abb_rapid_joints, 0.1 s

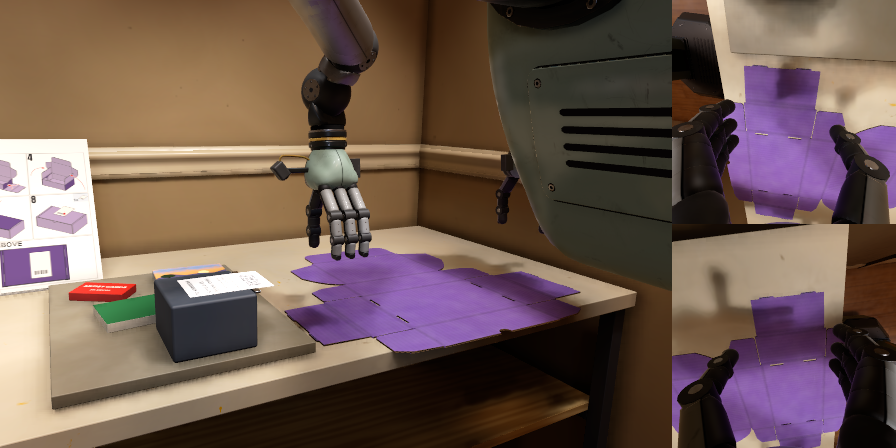R joints 107 27 -140 51 -71 36 -71, 654 -419 130, -7 -6 -100, -100 -4 8, 108, tips 0 -64 145, 23 62 147, 0 63 147, -23 63 147. L joints 106 -6 -130 54 -67 42 -25, 626 13 125, -11 -1 -99, 99 5 -11, 109, tips 0 64 145, 23 -62 146, 0 -62 146, -23 -62 146. Torso joints 673. Base. Camera -108 340 321, 89 -41 -20, -41 -91 2
T_ROB_R: MoveAbsJ [107.5,27.0,-140.4,50.8,-71.2,36.4,-70.6], vmax, fine, tool0;
T_ROB_R: g_MoveTo 108.5;
T_ROB_R: Set_thumb [0.0,-63.7,145.1];
T_ROB_R: Set_index [23.0,62.5,146.8];
T_ROB_R: Set_middle [0.0,62.5,146.8];
T_ROB_R: Set_ring [-23.0,62.5,146.8];
T_ROB_L: MoveAbsJ [106.1,-6.3,-129.6,54.3,-66.7,41.9,-25.4], vmax, fine, tool0;
T_ROB_L: g_MoveTo 108.9;
T_ROB_L: Set_thumb [0.0,64.1,145.4];
T_ROB_L: Set_index [23.0,-62.5,146.5];
T_ROB_L: Set_middle [0.0,-62.5,146.5];
T_ROB_L: Set_ring [-23.0,-62.5,146.5];
Set_torso [673.2];
Set_base [0.0,0.0,0.0];

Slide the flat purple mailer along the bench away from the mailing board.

T_ROB_R: MoveAbsJ [107.3,27.4,-139.7,50.6,-71.4,35.5,-72.3], vmax, fine, tool0;
T_ROB_R: g_MoveTo 110.1;
T_ROB_R: Set_thumb [0.0,-64.5,145.0];
T_ROB_R: Set_index [23.0,63.4,147.1];
T_ROB_R: Set_middle [0.0,63.4,147.1];
T_ROB_R: Set_ring [-23.0,63.4,147.1];
T_ROB_L: MoveAbsJ [106.1,-6.0,-129.4,54.6,-66.6,41.7,-25.3], vmax, fine, tool0;
T_ROB_L: g_MoveTo 109.9;
T_ROB_L: Set_thumb [0.0,64.9,145.1];
T_ROB_L: Set_index [23.0,-62.9,146.7];
T_ROB_L: Set_middle [0.0,-62.9,146.7];
T_ROB_L: Set_ring [-23.0,-62.9,146.7];
Set_torso [674.1];
Set_base [0.1,-0.1,0.0];
